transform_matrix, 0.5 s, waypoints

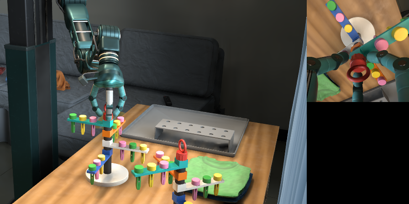R 444 -452 222, 0 0 -100, -46 89 0, 36, tips 0 -26 152, 23 13 153, -23 13 152. Base. Camera 965 -1640 702, -28 90 -32, 95 31 5
matrix: -0.887 -0.461 -0.003 0.444 -0.461 0.887 -0.004 -0.452 0.005 -0.002 -1.000 0.222; gripper: 0.036; thumb: 0.000 -0.026 0.152; index: 0.023 0.013 0.153; middle: -0.023 0.013 0.152
base: 0.000 0.000 0.000

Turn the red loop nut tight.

matrix: -0.890 -0.456 -0.002 0.444 -0.456 0.890 -0.002 -0.452 0.003 -0.001 -1.000 0.222; gripper: 0.011; thumb: 0.000 -0.018 0.152; index: 0.015 0.009 0.152; middle: -0.016 0.010 0.152
